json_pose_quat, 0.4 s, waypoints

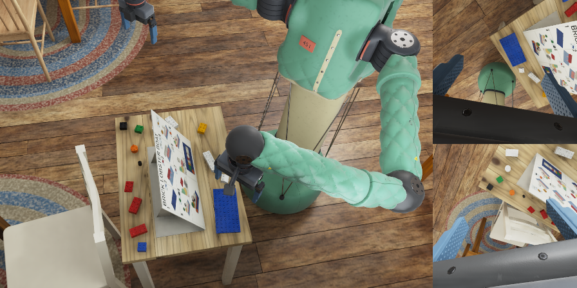R 557 -505 555, 0 0 -100, 0 100 0, 110. L 837 76 523, 0 0 -100, 0 -100 0, 110. Base. Camera 1290 272 1467, -47 -28 -84, -57 82 5
{"right": {"position": [0.557, -0.505, 0.555], "rotation": [0.001, 0.000, -1.000, -0.001], "gripper": 0.110}, "left": {"position": [0.837, 0.076, 0.523], "rotation": [0.002, -1.000, 0.000, 0.001], "gripper": 0.110}, "base": [0.000, 0.000, 0.000]}

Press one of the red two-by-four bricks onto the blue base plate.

{"left": {"position": [0.836, 0.076, 0.524], "rotation": [0.001, -1.000, 0.000, 0.001]}, "base": [-0.026, -0.024, 0.134]}
